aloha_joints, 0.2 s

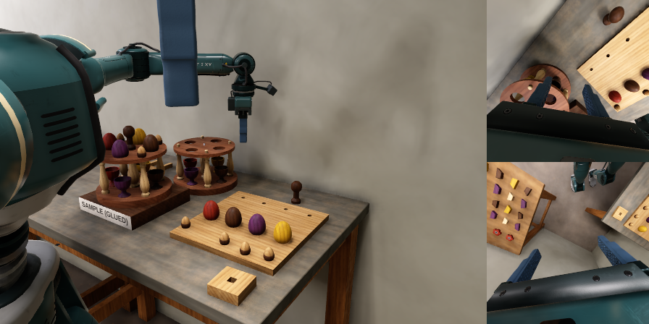R joints 5 133 27 112 -37 98 -146, 298 -291 456, 0 0 -100, 0 100 0, 110. L joints 95 74 -97 77 -88 89 -5, 453 525 181, -1 0 -100, -15 -99 0, 60. Torso joints 463. Base. Camera 303 -603 492, 12 94 -33, 99 -13 -1
[1.662, 1.291, -1.688, 1.350, -1.543, 1.556, -0.090, 0.54, 0.096, 2.329, 0.473, 1.949, -0.650, 1.703, -2.541, 1.00, 0.463, 0.000, 0.000, 0.000]

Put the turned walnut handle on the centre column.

[1.646, 1.216, -1.681, 1.303, -1.537, 1.539, 0.094, 0.48, 0.096, 2.329, 0.473, 1.948, -0.650, 1.703, -2.541, 1.00, 0.463, 0.000, 0.000, 0.000]
